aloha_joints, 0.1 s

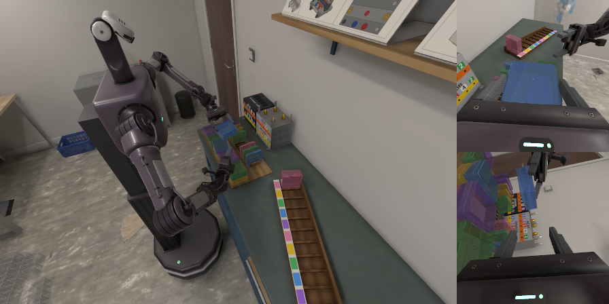R joints 26 63 -88 108 31 28 -39, 404 -75 201, 51 86 3, 7 -7 99, 60. L joints 77 77 -117 114 -3 26 54, 431 136 227, 27 -88 -40, -96 -29 0, 98. Torso joints 898. Base. Camera 257 -844 943, 13 72 -68, 96 -26 -10
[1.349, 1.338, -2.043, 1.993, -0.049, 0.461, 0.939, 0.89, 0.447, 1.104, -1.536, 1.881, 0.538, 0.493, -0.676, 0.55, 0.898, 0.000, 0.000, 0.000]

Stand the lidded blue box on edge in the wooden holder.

[1.319, 1.223, -2.019, 2.011, 0.015, 0.303, 1.005, 0.81, 0.553, 1.059, -1.587, 1.879, 0.435, 0.468, -0.770, 0.55, 0.899, 0.000, 0.000, 0.000]
